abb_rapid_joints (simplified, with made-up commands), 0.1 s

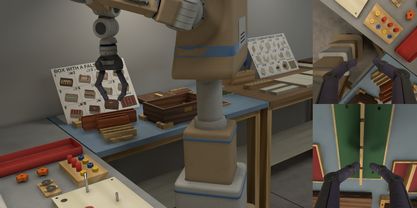R joints 69 84 -117 56 -46 22 -70, 175 -713 898, 0 0 -100, -79 61 0, 19, tips 0 -18 146, 0 17 146. L joints 114 36 -113 133 -71 8 7, 289 238 1075, 0 0 -100, 100 3 0, 34, tips 0 26 146, 0 -25 147. Torso joints 634. Base. Camera -277 1333 1381, 34 -90 -27, -94 -33 -7
T_ROB_R: MoveAbsJ [69.1,83.9,-117.0,56.3,-46.3,22.2,-70.5], v10, fine, tool0;
T_ROB_R: g_MoveTo 19.1;
T_ROB_R: Set_thumb [0.0,-18.3,146.1];
T_ROB_R: Set_index [0.0,17.4,146.1];
T_ROB_L: MoveAbsJ [114.5,35.8,-113.1,133.4,-70.8,8.4,6.9], v10, fine, tool0;
T_ROB_L: g_MoveTo 34.1;
T_ROB_L: Set_thumb [0.0,25.8,146.5];
T_ROB_L: Set_index [0.0,-24.9,146.8];
Set_torso [634.5];
Set_base [0.0,0.0,0.0];

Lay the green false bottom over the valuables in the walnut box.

T_ROB_R: MoveAbsJ [68.9,83.7,-117.0,56.0,-46.1,22.4,-70.5], v20, fine, tool0;
T_ROB_R: g_MoveTo 20.1;
T_ROB_R: Set_thumb [0.0,-18.6,146.2];
T_ROB_R: Set_index [0.0,18.2,146.3];
T_ROB_L: g_MoveTo 34.0;
T_ROB_L: Set_index [0.0,-25.0,147.0];
Set_base [0.2,0.2,0.0];
